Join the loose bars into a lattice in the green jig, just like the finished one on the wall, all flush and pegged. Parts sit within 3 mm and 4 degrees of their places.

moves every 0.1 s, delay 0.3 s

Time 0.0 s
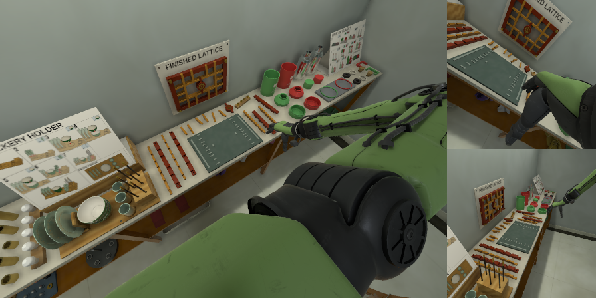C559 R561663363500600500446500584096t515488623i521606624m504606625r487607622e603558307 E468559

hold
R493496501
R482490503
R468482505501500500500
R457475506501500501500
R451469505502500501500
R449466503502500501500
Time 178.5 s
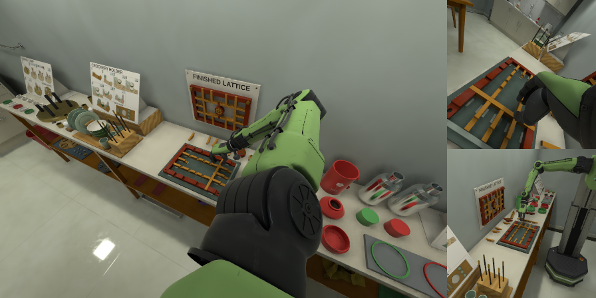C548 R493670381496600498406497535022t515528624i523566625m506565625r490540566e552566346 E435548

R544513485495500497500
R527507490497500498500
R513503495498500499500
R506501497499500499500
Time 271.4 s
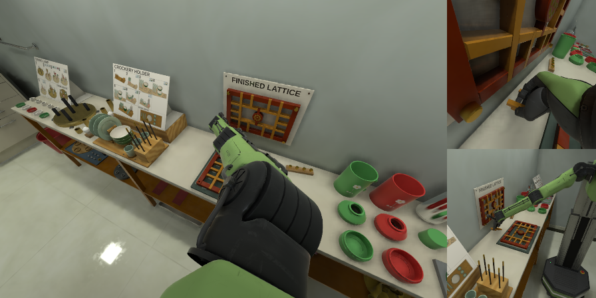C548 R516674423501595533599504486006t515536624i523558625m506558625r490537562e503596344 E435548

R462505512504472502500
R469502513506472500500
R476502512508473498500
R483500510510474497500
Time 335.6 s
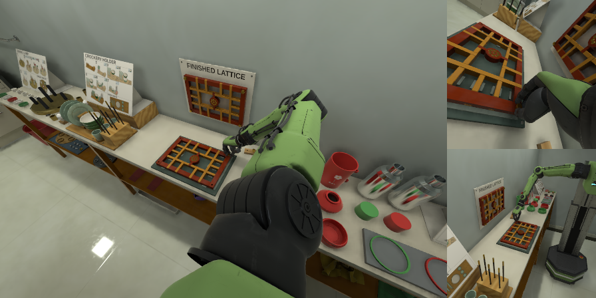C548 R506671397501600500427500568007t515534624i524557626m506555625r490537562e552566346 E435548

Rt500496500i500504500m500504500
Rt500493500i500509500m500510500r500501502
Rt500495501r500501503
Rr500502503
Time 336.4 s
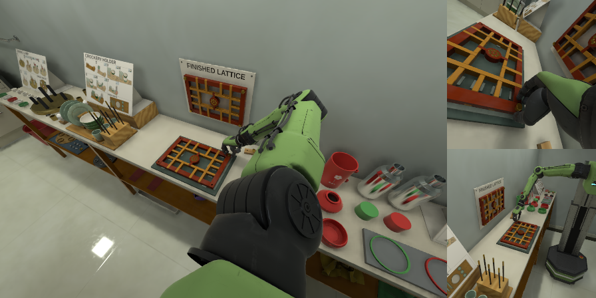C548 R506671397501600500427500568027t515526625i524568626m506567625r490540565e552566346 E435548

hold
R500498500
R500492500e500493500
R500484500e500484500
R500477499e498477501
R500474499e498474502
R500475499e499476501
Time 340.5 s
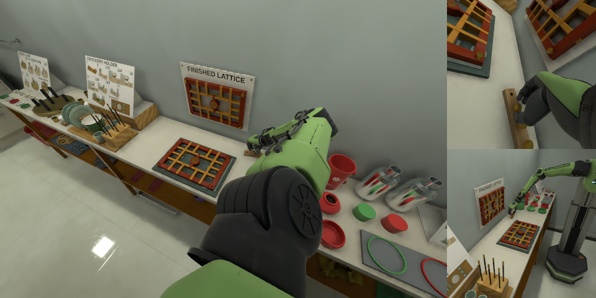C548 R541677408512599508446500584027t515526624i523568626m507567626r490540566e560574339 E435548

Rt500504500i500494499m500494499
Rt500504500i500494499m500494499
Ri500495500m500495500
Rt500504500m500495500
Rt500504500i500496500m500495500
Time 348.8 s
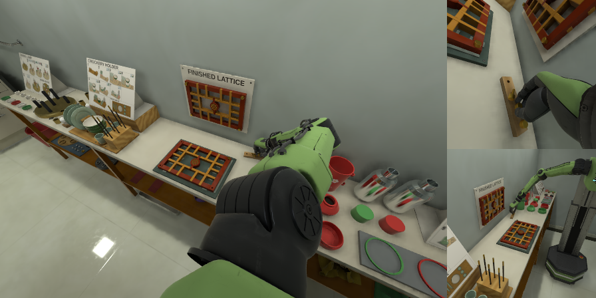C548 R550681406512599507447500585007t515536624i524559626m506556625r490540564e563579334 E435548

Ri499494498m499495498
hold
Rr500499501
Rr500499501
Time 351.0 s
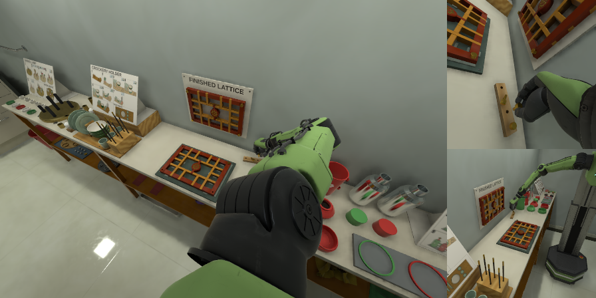C548 R550681406512599507447500585007t515535624i524558625m506556626r490537563e563579335 E435548

R457496488498491501500
R446501483500491502500
R440502478501490503500
R443501478501491503500
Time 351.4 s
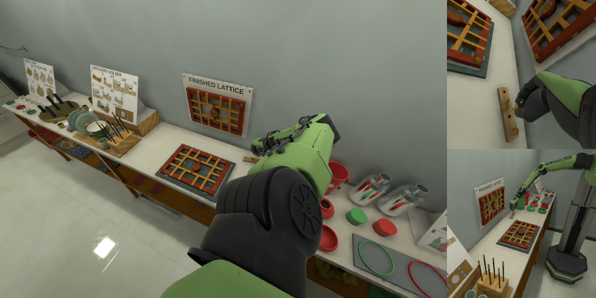C548 R544680405512599506443502582007t515535624i524558625m506556626r490537563e562576337 E435548

R456500482501493502500
R472499489501495502500
R487498495
R496499498
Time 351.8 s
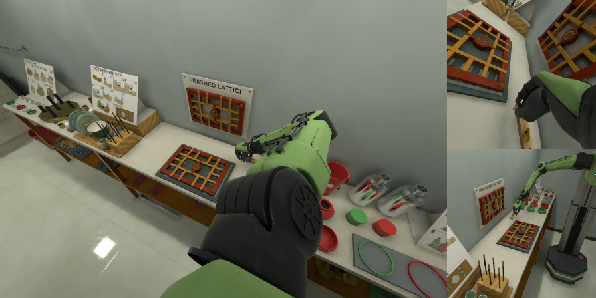C548 R521681397507599508432499574007t515535624i524558625m506556626r490537563e560576338 E435548

R500500499
hold
hold
B506500500
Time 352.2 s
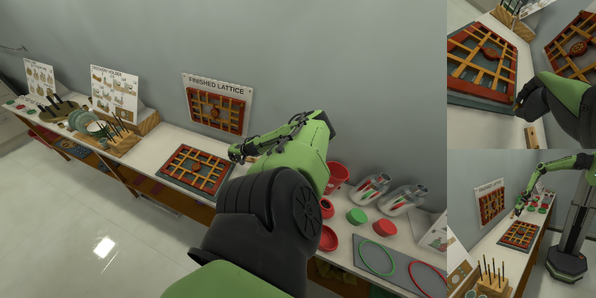C548 R514680394505599509429497571007t515535624i524558625m506556626r490537563e560576338 E435548

B515500500
B526500500
B537500501
B547500501
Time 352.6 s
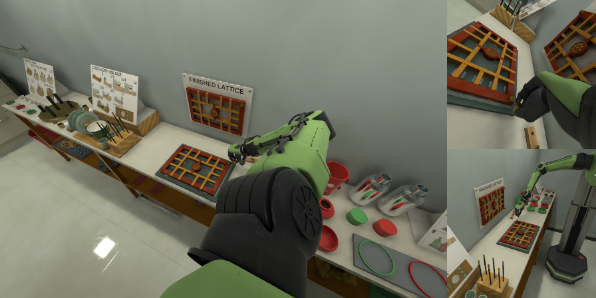C548 R513680394505599509429497571007t515535624i524558625m506556626r490537563e559576338 E435548

B554500501
B560500501
B565500501
B569500501
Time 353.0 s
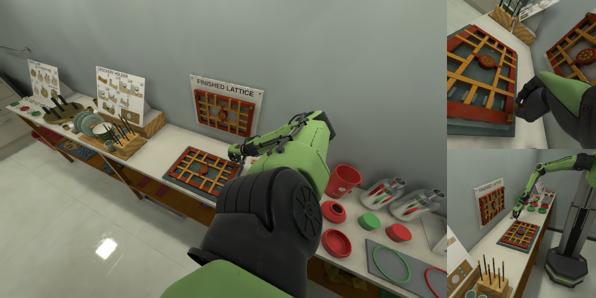C548 R513680394505599509429497571007t515535624i524558625m506556626r490537563e559576338 E435548

B570500502
B569500502
B565500502
B561500501
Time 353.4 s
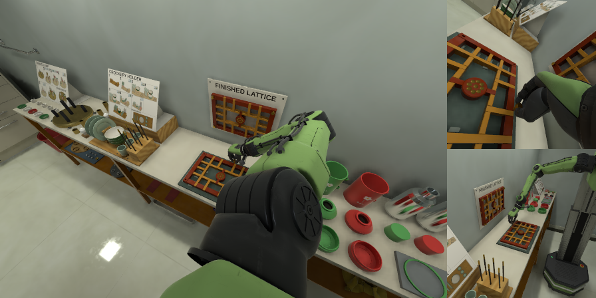C548 R513680394505599509429497571007t515535624i524558625m506556626r490537563e560576338 E435548

B555500501
B547500501
B538500501
B527500501
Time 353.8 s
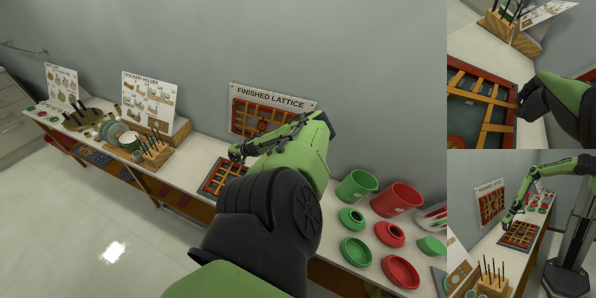C548 R514680393505599509429498571007t515535624i524558625m506556626r490537563e560576338 E435548

B516500500
hold
hold
hold
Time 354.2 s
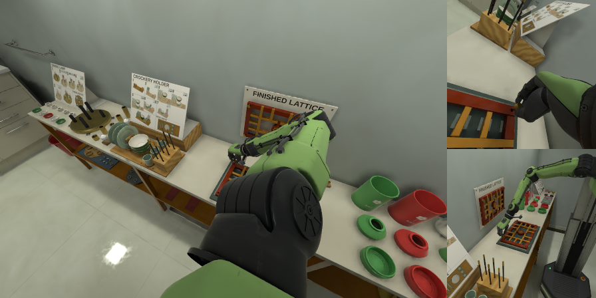C549 R514680393506599509429498571007t515535624i524558625m506556626r490537563e561576338 E435548

hold
hold
hold
hold
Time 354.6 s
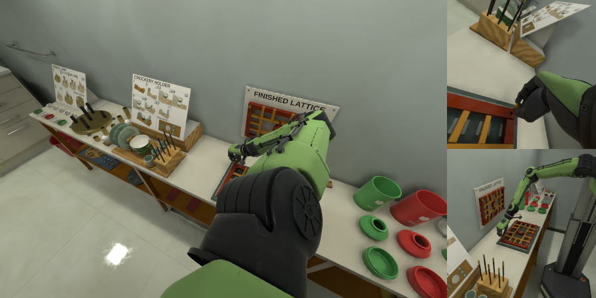C548 R513680394505599509429497571007t515535624i524558625m506556626r490537563e559576338 E435548

hold
R500500500
R500504500e500504500
R500507500e500507500
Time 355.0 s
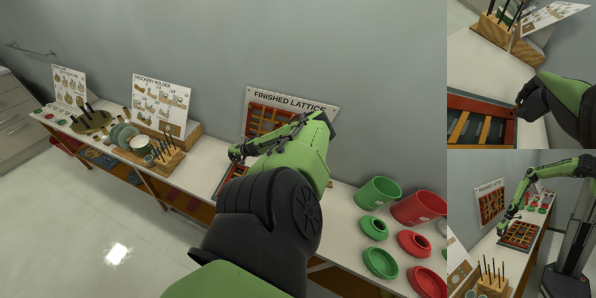C548 R514680394505599509429497571007t515535624i524558625m506556626r490537563e560576338 E435548

R500507500e500507500
hold
hold
hold
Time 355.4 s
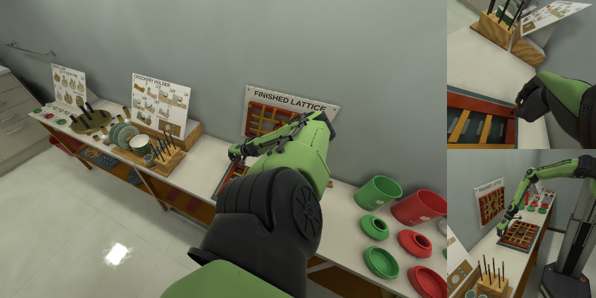C548 R514680394505599509429497571007t515535624i524558625m506556626r490537563e560576338 E435548

hold
hold
R503501501
R505502502
R504501501
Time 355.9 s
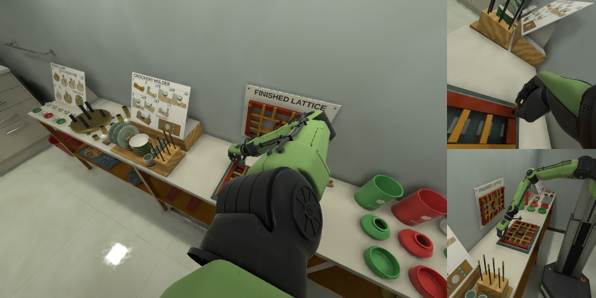C548 R514680394505599509429497571007t515535624i524558625m506556626r490537563e560576338 E435548

R501500500500500499500
hold
hold
hold
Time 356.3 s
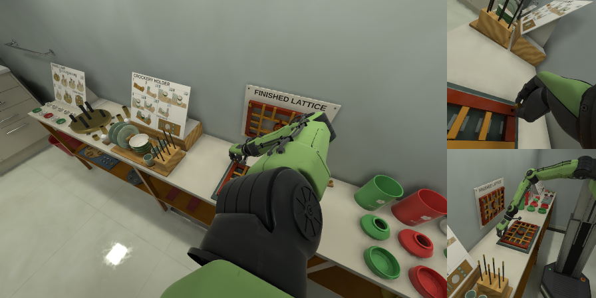C548 R515680394505599509429497571007t515535624i524558625m506556626r490537563e560577338 E435548

R500500500500500500500
R501500500
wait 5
R500501500
R500505500e500506500
R499509500e499508501
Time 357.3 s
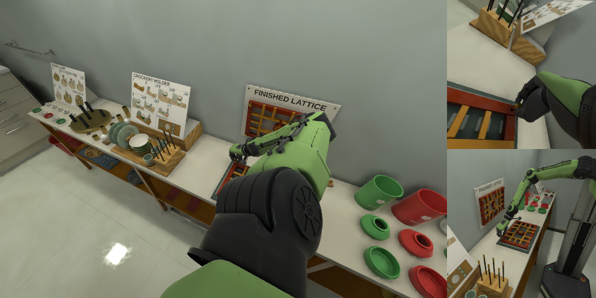C548 R515680394506599509429498571007t515535624i524558625m506556626r490537563e560577338 E435548

R499507500e499507501
hold
hold
hold
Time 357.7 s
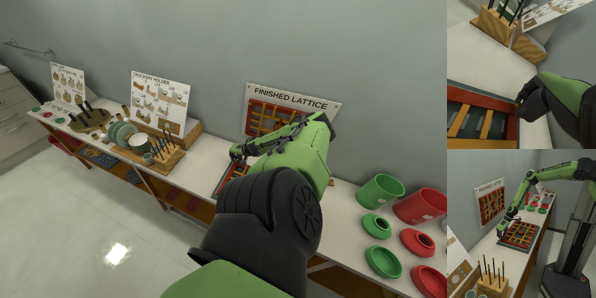C548 R515680395506599510429497571006t515536624i524559625m506555625r490537563e560576338 E435548

hold
R501500500
R501497500e500496499
R501494500e501494499
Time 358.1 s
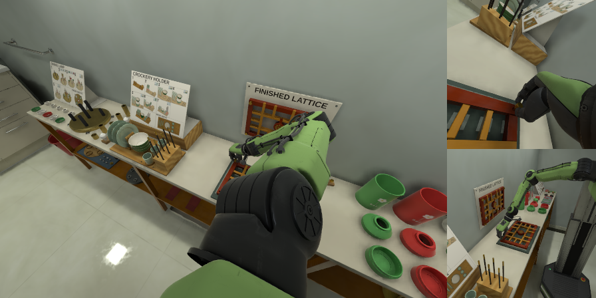C548 R515680395506599510429497570006t515536624i524559625m506555625r490537563e560577338 E435548

R500495499
hold
hold
hold
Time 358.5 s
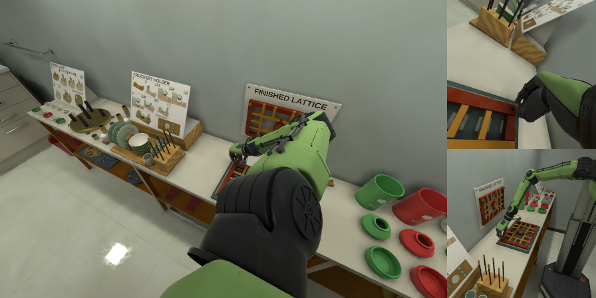C548 R515680394506599509429498571006t515536624i524559625m506555625r490537563e560577338 E435548

R501501501499500503500
R501503501497500507500
R501503500498500507500
R500501500499500504500
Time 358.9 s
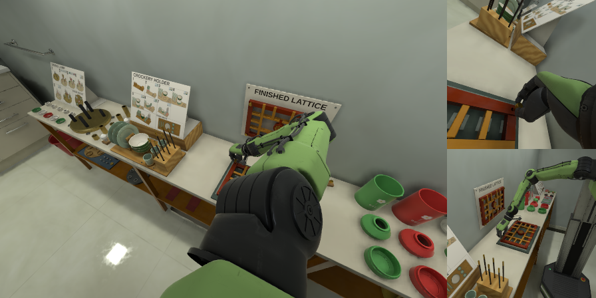C548 R515680394506599509429498570006t515536624i524559625m506555625r490537563e560577338 E435548

hold
hold
R500500500
hold
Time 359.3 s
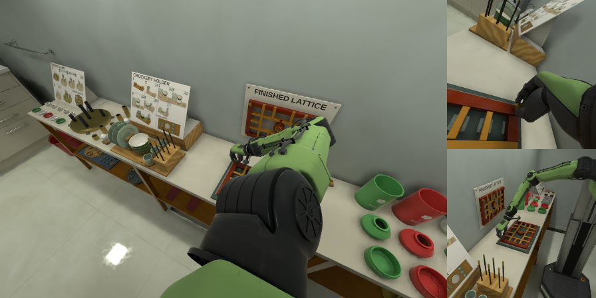C548 R515681394498600506429494571006t515536624i524559625m506555625r490537563e561580336 E435548

hold
hold
R500499500
hold
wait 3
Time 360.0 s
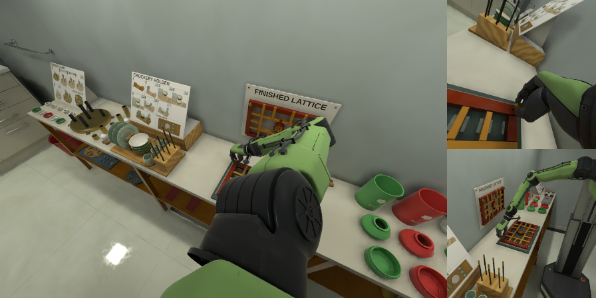C548 R516681395498600506429494571006t515536624i524559625m506555625r490537563e561580336 E435548

hold
hold
R500500499
R500503499
R500504499e500504500
R500502500499500500500e499502502
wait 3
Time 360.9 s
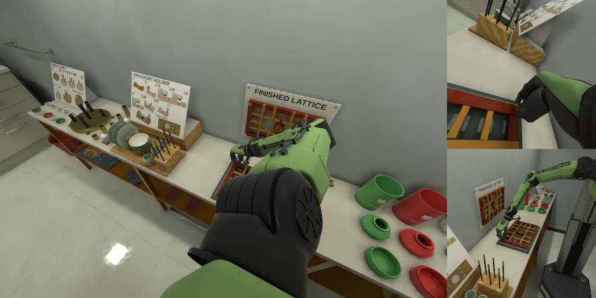C548 R516682394498600506430494571006t515536624i524559625m506555625r490537563e561581336 E435548

R500501499
R500505500e500505500
R500509500e500509500
R499509500e500509500
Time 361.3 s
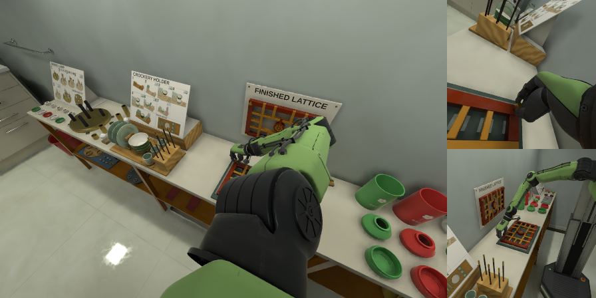C548 R516681394498600506430494571006t515536624i524559625m506555625r490537563e561580336 E435548

hold
hold
R501502499
hold
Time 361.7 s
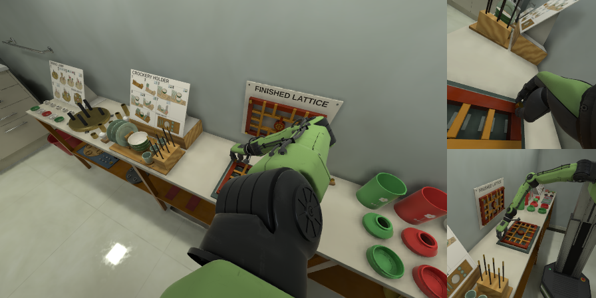C548 R515681395498600506430494571006t515536624i524559625m506555625r490537563e561579336 E435548

hold
Rt501508498i499495499m500497499r500499501
Rt500502500i500499500m500499500r500499500
Rt500499500i500501500m500501500r500501500
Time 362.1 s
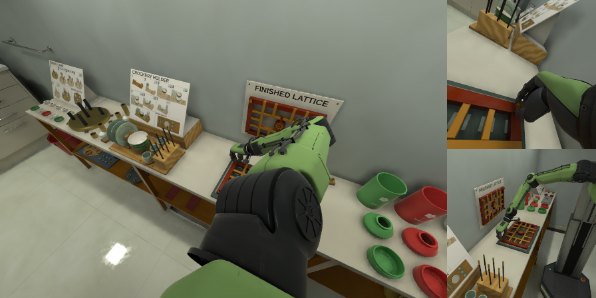C548 R515681395498600506430494571006t514536624i524559626m506555625r490537563e561579337 E435548

Rt500498500i500502500m500502500r500501499
Rt500496500i499503500m500504500
Rt501495500i499504499m500506500
Rt501489500i499507499m500511500r500501502
